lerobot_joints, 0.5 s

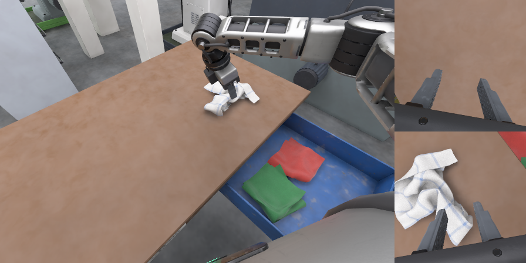R joints 81 36 -91 83 -115 99 -47, 516 -271 950, 4 -41 -91, -100 -6 -1, 41. L joints 121 72 -120 124 -83 85 -41, 351 296 1033, 0 0 -100, 100 0 0, 55. Torso joints 464. Base. Head -19 52. Camera 111 -24 1330, 58 -20 -79, -32 -95 0
{"right_j1.pos": 81.1, "right_j2.pos": 36.1, "right_j3.pos": -91.1, "right_j4.pos": 82.7, "right_j5.pos": -114.5, "right_j6.pos": 99.0, "right_j7.pos": -46.7, "right_grip.pos": 37, "left_j1.pos": 120.7, "left_j2.pos": 71.9, "left_j3.pos": -119.6, "left_j4.pos": 124.0, "left_j5.pos": -82.7, "left_j6.pos": 84.8, "left_j7.pos": -40.6, "left_grip.pos": 50, "t1.pos": 464.4, "forward.pos": 0.0, "left.pos": 0.0, "turn_left.pos": 0.0, "pan.pos": -18.9, "tilt.pos": 52.1}

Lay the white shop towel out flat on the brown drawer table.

{"right_j1.pos": 80.7, "right_j2.pos": 19.3, "right_j3.pos": -97.6, "right_j4.pos": 55.7, "right_j5.pos": -123.9, "right_j6.pos": 84.0, "right_j7.pos": -74.0, "right_grip.pos": 37, "left_j1.pos": 120.7, "left_j2.pos": 71.9, "left_j3.pos": -119.6, "left_j4.pos": 124.0, "left_j5.pos": -82.7, "left_j6.pos": 84.8, "left_j7.pos": -40.7, "left_grip.pos": 50, "t1.pos": 464.4, "forward.pos": 0.0, "left.pos": 0.0, "turn_left.pos": 0.0, "pan.pos": -18.8, "tilt.pos": 52.0}
